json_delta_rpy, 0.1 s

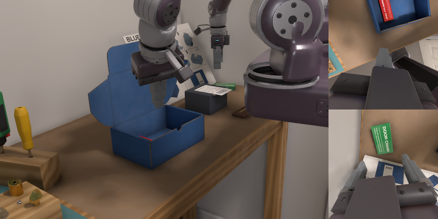R 452 -555 965, 1 -7 -100, -25 96 -7, 85. L 313 200 1058, 24 -34 -91, -65 -75 11, 0. Base. Camera -53 818 1300, 46 -82 -35, -88 -48 -5

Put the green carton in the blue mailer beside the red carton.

{}
